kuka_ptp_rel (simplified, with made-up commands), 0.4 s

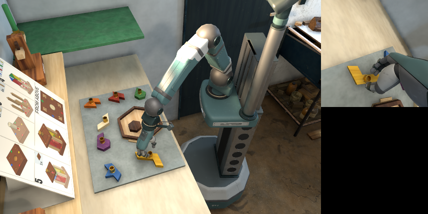R joints -44 23 104 33 0, 427 370 85, -21 -20 -96, 69 66 -29, 30, tips 15 24 124, 24 69 125, 7 69 125. Torso joints 572. Base. Camera 377 1042 1058, 0 -69 -72, -100 1 -1

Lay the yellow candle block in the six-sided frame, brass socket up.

PTP_REL {A1 0.09, A2 2.59, A3 0.91, A4 -3.42, A5 0.29}
GRIP(30.1)
